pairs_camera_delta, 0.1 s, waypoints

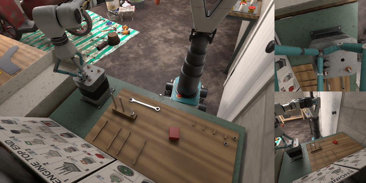R -277 -63 735, 7 63 78, 94 -30 16, 12, tips 0 -11 167, 11 7 168, -11 6 168. Base. Camera 662, -7 -62 -78

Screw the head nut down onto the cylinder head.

position x=+0 y=+0 z=+1 rotation rx=+1.8 ry=+15.6 rz=+19.4 grip=-12 thumb thumb_x=+0 thumb_y=+3 thumb_z=-3 index index_x=-5 index_y=-4 index_z=-4 middle middle_x=+5 middle_y=-2 middle_z=-3 | base forward=+0 left=+0 turn_left=+0.0
